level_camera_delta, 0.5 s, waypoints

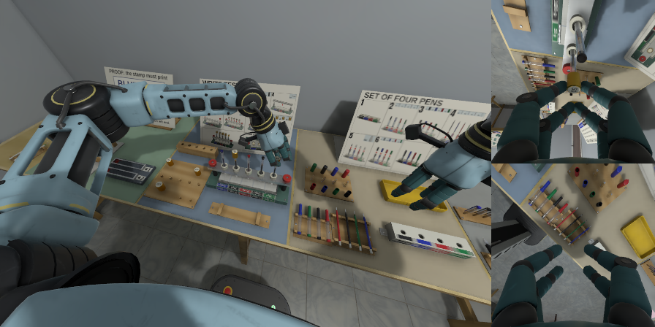R 356 309 177, 0 100 0, 82 0 57, 30, tips 19 -23 131, 19 23 131, -19 24 131, -19 -23 131. L 116 377 338, 49 87 -4, 8 -1 100, 15, tips 19 17 131, 19 -15 131, -19 -4 131, -19 8 131. Base. Head 15 50. Camera 567, 0 77 64, 100 0 0

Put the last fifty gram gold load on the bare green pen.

R500500500500500500501t500499501i500501500m500500500r500500500 L499500495500500500485t500497499i500505498m500505498r500495498 B500500500 E499496
